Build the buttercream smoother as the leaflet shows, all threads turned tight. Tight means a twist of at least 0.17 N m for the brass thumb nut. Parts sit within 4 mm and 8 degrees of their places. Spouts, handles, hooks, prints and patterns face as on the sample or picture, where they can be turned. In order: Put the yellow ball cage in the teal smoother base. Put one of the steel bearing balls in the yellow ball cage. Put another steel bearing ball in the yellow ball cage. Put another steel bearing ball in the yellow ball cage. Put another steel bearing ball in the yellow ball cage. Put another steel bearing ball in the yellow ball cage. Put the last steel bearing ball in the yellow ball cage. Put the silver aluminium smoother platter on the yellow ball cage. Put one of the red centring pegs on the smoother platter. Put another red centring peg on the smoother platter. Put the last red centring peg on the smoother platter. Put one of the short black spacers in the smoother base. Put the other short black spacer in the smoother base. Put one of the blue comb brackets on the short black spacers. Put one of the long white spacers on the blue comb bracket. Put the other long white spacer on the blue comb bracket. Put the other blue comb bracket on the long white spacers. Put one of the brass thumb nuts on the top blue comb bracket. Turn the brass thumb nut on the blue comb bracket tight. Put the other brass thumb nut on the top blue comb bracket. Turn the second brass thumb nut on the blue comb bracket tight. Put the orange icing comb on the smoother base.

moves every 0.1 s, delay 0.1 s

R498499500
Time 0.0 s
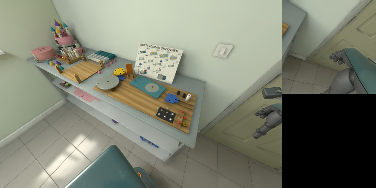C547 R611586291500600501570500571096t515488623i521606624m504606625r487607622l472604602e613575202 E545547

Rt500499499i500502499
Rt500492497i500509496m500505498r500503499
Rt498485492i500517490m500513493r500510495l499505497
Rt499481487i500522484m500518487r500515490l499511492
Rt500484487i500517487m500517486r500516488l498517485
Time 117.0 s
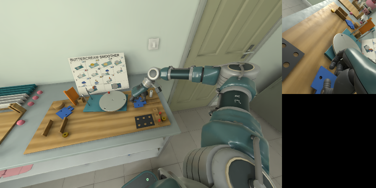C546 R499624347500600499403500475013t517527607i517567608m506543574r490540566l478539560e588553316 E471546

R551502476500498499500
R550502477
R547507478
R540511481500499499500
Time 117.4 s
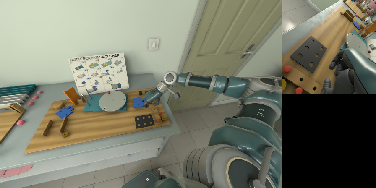C546 R519625338500600499404500474013t517527607i517567608m506543574r490540566l478539560e604557300 E471546

R525514487
R511513493
R503509498
hold
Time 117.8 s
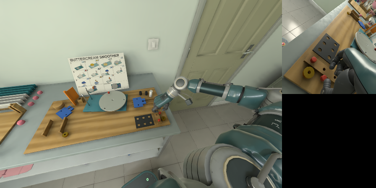C546 R531630333501600499404501473013t517527607i517567608m506543574r490540566l478539560e610559290 E471546

hold
R499499498
hold
R499502499
R500506499
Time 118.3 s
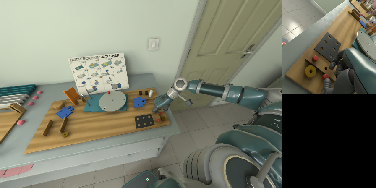C546 R531631333501600499404501473013t517527607i517567608m506543574r490540566l478539560e610559290 E471546

R500510499
R499511500
R499509500
hold
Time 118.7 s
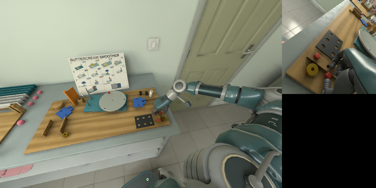C546 R531635333501600499404501473013t517527607i517567608m506543574r490540566l478539560e609559292 E471546

R500501498500500501500
hold
hold
Rt500502500i500497501
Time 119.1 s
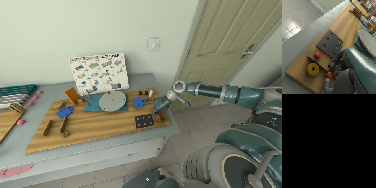C546 R531635333500600499404500473013t517527607i517567607m506543574r490540566l478539560e609559292 E471546

Rt501504500i501495501
Ri501495500
Rt500503500i500495500
Rt500502500i500495500
R500500499t500502500
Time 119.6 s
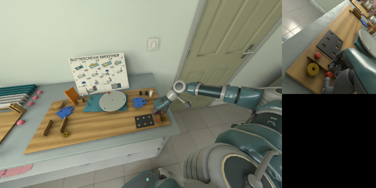C546 R531635333500600499404500473007t518531607i518561607m506543574r490540566l478539560e609559292 E471546

Rt500503499i500495500
Rt500500499i500499500
Rt501503498i501497498m500500498r500500498l501500498
Rt501506497i501494497m500500497r500500497
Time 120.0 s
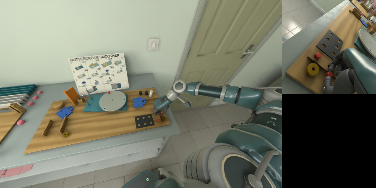C546 R531635333500600499404500473004t517532606i518558608m506543574r490540566l478539560e609559292 E471546

R500498499t501505497i501495497m500500497r500500497l501500497
R499492499t500504498i501496498m500500497r500500497
R496485500i501495498m500500497r500500497l501500498
R485478504500499500500i501495497m500500497r500500497l500500498
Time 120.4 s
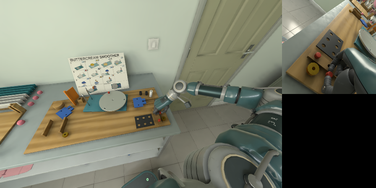C546 R531635333500600499404500473003t518533606i519559607m507543570r490540563l479539557e609559292 E471546

R471475509500498500500t500506497i501493497m500500497r500500497l500500498
R457480515500498499500m500500497l500500498
R449486518500498499500i501492496m500500497r500501497l500501498
R446491520500497500500i501492496m500500497l500501498
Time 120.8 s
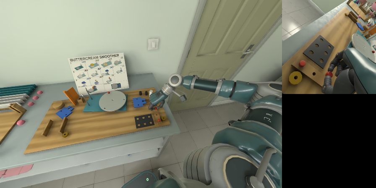C546 R521626337501600499404500471003t518533606i519558608m507543566r490540560l479540554e604558299 E471546

R445491520500497501500t500507497m500501498r500501498l500501498
R446492520500497501500r500501498e455483539
R446491519500497500500m500501499l500501499
R446491520501498500500r500501499
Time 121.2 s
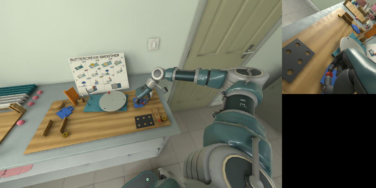C546 R500623345501600498406500467003t518533607i518558608m507544563r490541557l478541552e588554316 E471546

R446494519501498500500r499502499
R450497518501498501500e453500523
R456502516501498500500e455502519
R471508510e468503512
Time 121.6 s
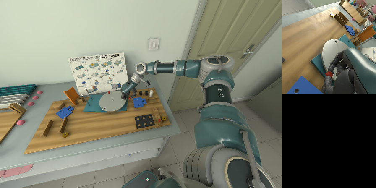C546 R479621354501600499407501464004t518533607i518558608m507545563r490543556l478542551e568551328 E471546

R486511504501499500500
R497508500
hold
R499499499500500501500
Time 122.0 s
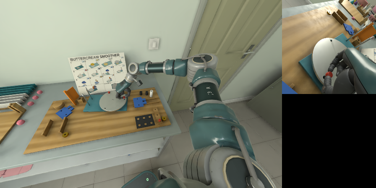C546 R471624357502600499407501462004t518533607i518558608m507545563r489543556l478542551e560552331 E471546

R499500498
hold
hold
R500500498
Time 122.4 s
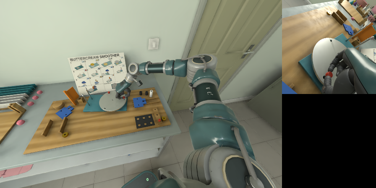C546 R471624357501600499407500462004t518533607i518558608m507545563r489543556l478542551e560552331 E471546

R500502498499500500500
R499505499
R499506499499500500500
R499506498499500500500
R500505498i502491495
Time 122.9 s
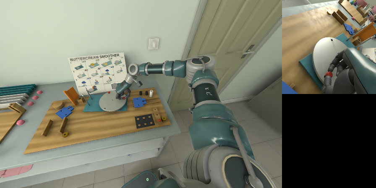C546 R471626357501600498407500462004t518533607i518558608m507545563r489543556l478542551e559553332 E471546

R499505499
R499506499
R499504499
R500502498
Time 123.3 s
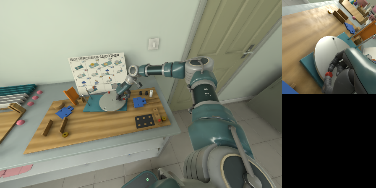C546 R471628357501600497407499462004t518533607i519558608m507545563r489543556l478542551e559555332 E471546

R500499498
hold
hold
hold
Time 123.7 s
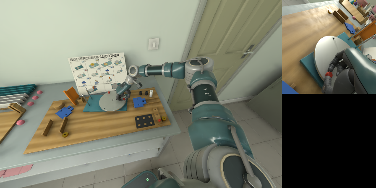C546 R471628357501600497407499462004t518533607i519558608m507545563r489543556l478542551e559555332 E471546

hold
hold
hold
Rt500504498i501495497
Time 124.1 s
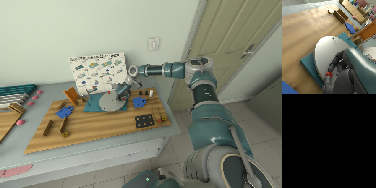C546 R471628357501600497407499462004t518533607i519558608m507545563r489543556l478542551e559555332 E471546

Rt500501500i500499500
Rt500499500i500501500
Rt500498500i500502500
Rt500497500i500503500
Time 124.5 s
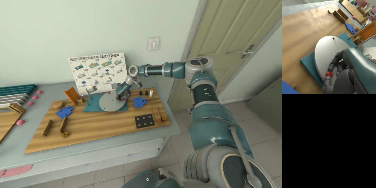C546 R471628357501600497407499462005t518532607i519559608m507545563r489543556l478542551e559555332 E471546

Rt500497500i500503500
Rt500494501i499507500m500499504r500499502l500499501
Rt500497500m500499506r500498506l500499503
Ri499504500m500500506r500499504
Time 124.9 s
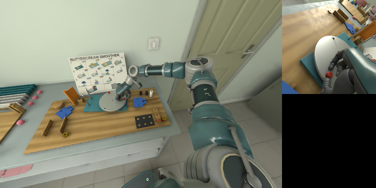C546 R471628357501600497407499462013t518527607i518565608m507544565r490542557l478541552e559555332 E471546

Rt499500499m500500506r501497504l501499505
R500496498m500500505r501498504l501499504
R501490498m500500504l500500503
R507485494500496500500r500500502l500500502
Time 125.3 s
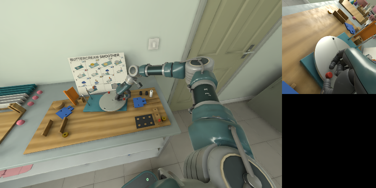C546 R471627356501600497407499462014t517526606i518567608m507544573r491539563l478540557e559555332 E471546

R519484486500491500500r499501502l501499502
R531487477500485500500
R539494473501482500500e528497489
R541499471500481500500r500500501
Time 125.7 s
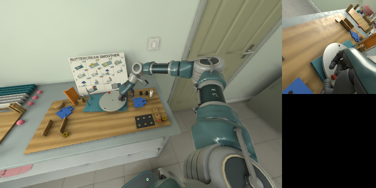C546 R480622351501600497414499449014t517526606i518567608m507544574r490540565l479539559e566553329 E471546

R542502471500480500500
R542502471500480500500
R542502471500480499500
R541502471500480499500e525500484
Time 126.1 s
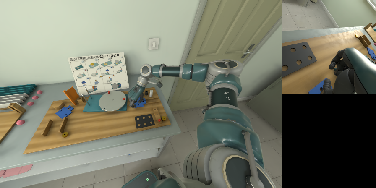C546 R496622340501600498431499428014t517526606i518567608m507544574r490540566l479539560e577553324 E471546

R541502471500480500500
R542502471500480500500
R542503471500480499500
R541505471500481499500
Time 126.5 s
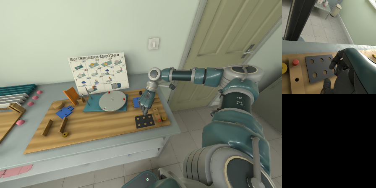C546 R513623329501600499453499412014t517526606i518567608m507544574r490540566l479539560e588554317 E471546

R538508473500482499500
R531512478500485499500
R518515487500491499500
R507513494500496500500
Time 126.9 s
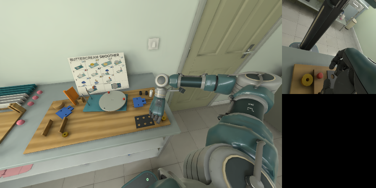C546 R527627320501600500474500403014t517526606i518567608m507544574r490540566l479539560e596556309 E471546

R502507497
hold
hold
R499499499
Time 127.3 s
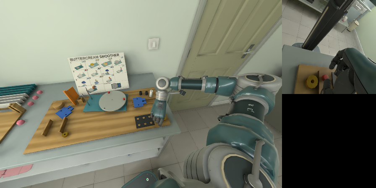C546 R528630319501600499476500403014t517526606i518567608m507544574r490540566l479539560e597557308 E471546

hold
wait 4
R499504500
R499509500
R499512500e497500504
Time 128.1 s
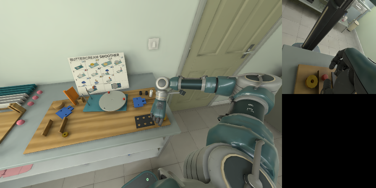C546 R528630319501600499476500403014t517526606i518567608m507544574r490540566l479539560e597557308 E471546

R500512499e497500503
R500507499e498499503
hold
hold
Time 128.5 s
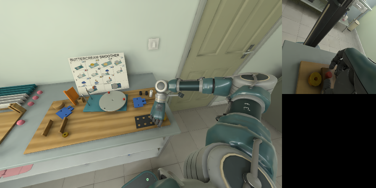C546 R528635320501600499476499403014t517526606i518567608m507544574r490540566l479539560e596558310 E471546

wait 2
Rt501503500i500497500
Rt500505500i500495500
Ri500495500
Rt500503500i500495500
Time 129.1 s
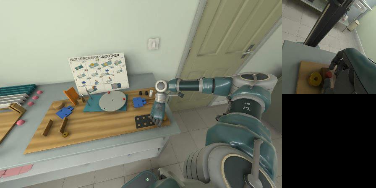C546 R528635320501600499476500403011t517529606i518564608m507544574r490540566l479539560e596557310 E471546

Ri500495500
Rt501502500i501495500
Rt500503500i501495500
Rt500500499i500498499
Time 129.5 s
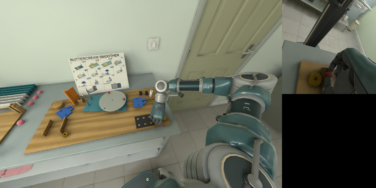C546 R528635320501600499476500403005t518532607i518559608m507544574r490540566l479539560e596557310 E471546

Rt500503498i500496497m500500498r500501498l500501498
Rt501507496i501494495m500500497r500500497l500500497
R499499499i501494496m500500497r500500497l501500497
R499493499t501507497i502491496m500500497r500500497l501500497
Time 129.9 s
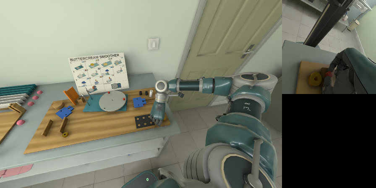C546 R528635320501600499476500403003t518533606i518558608m507544572r490540564l479539558e596557310 E471546

R497486499m500500497r500500497
R486479501t500507497m500500497r500500497l500500498
R471477504m500500497r500500497l500500498
R456481508500501499500
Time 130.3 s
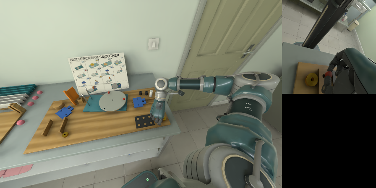C546 R526630320501600499476500403003t518533606i519558609m507544568r490540561l479539555e595557310 E471546

R447488510i501491495m500500497r500501498l500501498
R443493511500501500500e455494532
R443494511500501501500m500500497r500501498e453495529
R443494511501502501500e452494525
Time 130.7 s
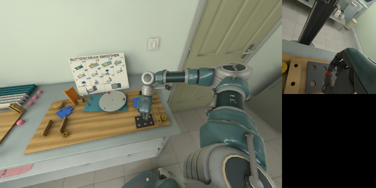C546 R507625324502600499475500403003t518533607i519558609m507544565r490541558l479540552e581554322 E471546

R443494510m500501498r500501499l500501499
R443494510
R443494511500501500500
R443495511r499501499e447500512
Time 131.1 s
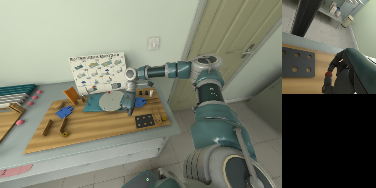C546 R484622329502600500473500404003t518533607i519558609m507545562r490541557l478541551e561552331 E471546

R443495511500502500500e445501509
R442494511e444502505
R443495510501501501500e445503501
R447500509501501501500e445505498
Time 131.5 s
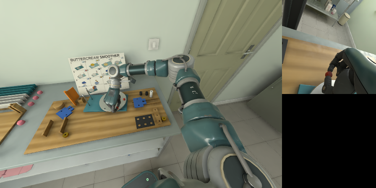C546 R461621334502600499471500404003t518533607i519558609m507545562r490542556l478541551e538554335 E471546

R453503509e451509495
R469510506e465513496
R485512502e481511497
R496509500
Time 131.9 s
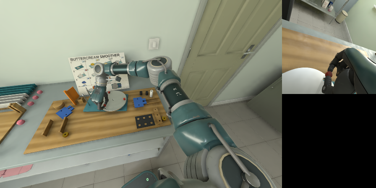C546 R443622338502600499470500404003t518533607i519558609m507545562r490542556l478541551e519557333 E471546

hold
hold
hold
hold
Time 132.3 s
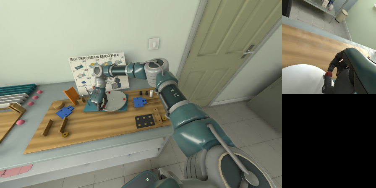C546 R442624338501600500470500405003t518533607i519558609m507545562r490542556l478541551e518557333 E471546

hold
R500500498
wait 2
R500501498
R500503498
R500504498
R500505498500501499500
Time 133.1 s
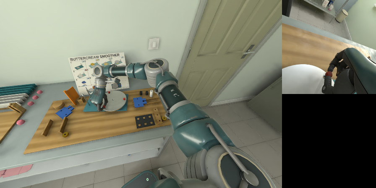C546 R442625338501600500470500405003t518533607i519558609m507545562r490542556l478541551e518557333 E471546

R499506498
R499506498
R500506499
R500499499
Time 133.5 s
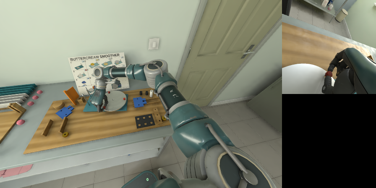C546 R442626338502600499469500405003t518533606i519558609m507545562r490542556l478541551e517559333 E471546

hold
hold
hold
hold
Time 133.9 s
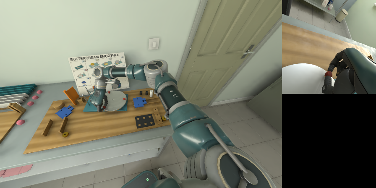C546 R442626338502600499470500405003t518533606i519558609m507545562r490542556l478541551e517559333 E471546

hold
R500497499
R500494499
hold
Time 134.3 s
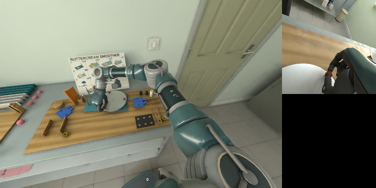C546 R442626338502600500469500405003t518533606i519558609m507545562r490542556l478541551e518559333 E471546

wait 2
R500500498
R500502498
R501504498500500499500
R501505498
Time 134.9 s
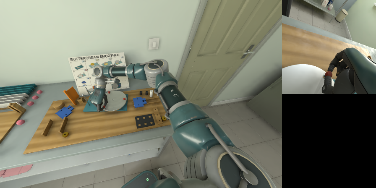C546 R442625338502600500470500405003t518533606i519558609m507545562r490542556l478541551e518558333 E471546

R500506498
R500506499
R500499499
hold
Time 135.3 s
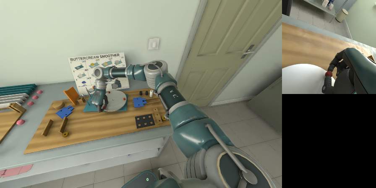C546 R442627338503600499470500405003t518533606i519558609m507545562r490542556l478541551e517559333 E471546

hold
hold
hold
hold
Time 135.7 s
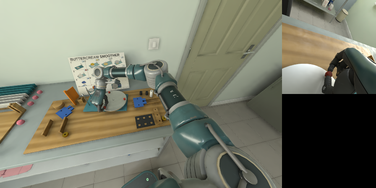C546 R442626338503600499470500405003t518533606i519558609m507545562r490542556l478541551e518559333 E471546

hold
R499500499
hold
R498501499t502507497r500501500
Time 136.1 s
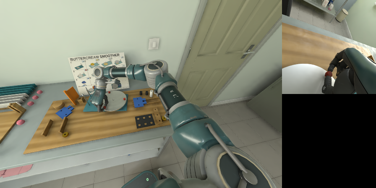C546 R442626338503600499469500405003t518533606i519558609m507545562r490542556l478541551e518559333 E471546

hold
hold
R499501498
R500501497
